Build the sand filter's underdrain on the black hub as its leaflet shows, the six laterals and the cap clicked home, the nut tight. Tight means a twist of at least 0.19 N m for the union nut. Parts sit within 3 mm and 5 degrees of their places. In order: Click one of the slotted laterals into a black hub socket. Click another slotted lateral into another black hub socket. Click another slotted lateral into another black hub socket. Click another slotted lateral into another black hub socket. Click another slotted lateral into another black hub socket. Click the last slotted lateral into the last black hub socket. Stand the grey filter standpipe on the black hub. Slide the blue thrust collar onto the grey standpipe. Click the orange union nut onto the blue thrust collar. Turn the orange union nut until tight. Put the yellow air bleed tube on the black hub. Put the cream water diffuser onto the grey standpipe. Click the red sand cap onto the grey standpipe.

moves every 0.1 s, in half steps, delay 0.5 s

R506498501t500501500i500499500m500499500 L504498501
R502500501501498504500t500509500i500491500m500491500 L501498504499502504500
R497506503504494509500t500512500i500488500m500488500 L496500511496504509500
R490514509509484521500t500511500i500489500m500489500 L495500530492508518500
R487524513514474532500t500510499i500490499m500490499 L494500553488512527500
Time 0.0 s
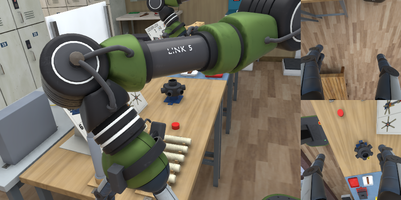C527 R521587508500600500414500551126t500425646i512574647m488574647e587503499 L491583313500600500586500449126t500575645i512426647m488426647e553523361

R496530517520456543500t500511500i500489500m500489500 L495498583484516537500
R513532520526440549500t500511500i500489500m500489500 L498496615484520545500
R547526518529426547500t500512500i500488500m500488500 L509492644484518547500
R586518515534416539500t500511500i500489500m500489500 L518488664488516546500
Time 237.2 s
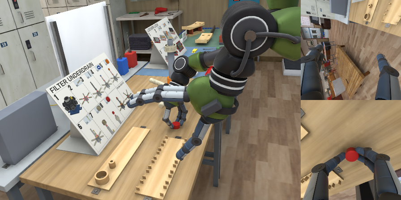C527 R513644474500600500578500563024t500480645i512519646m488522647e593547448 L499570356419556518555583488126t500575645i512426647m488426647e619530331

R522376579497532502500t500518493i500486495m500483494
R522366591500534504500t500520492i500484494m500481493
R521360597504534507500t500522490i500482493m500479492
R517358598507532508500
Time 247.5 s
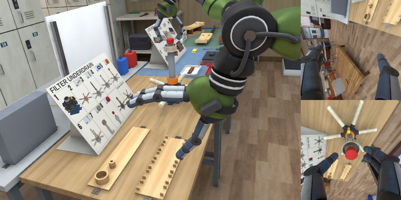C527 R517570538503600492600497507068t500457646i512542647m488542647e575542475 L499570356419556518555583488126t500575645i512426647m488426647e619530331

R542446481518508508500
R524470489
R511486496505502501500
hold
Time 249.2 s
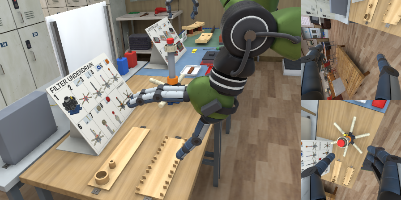C527 R531547533491598515600509500079t500451646i512548646m488548647e584545463 L499570356419556518555583488126t500575645i512426647m488426647e619530331

done
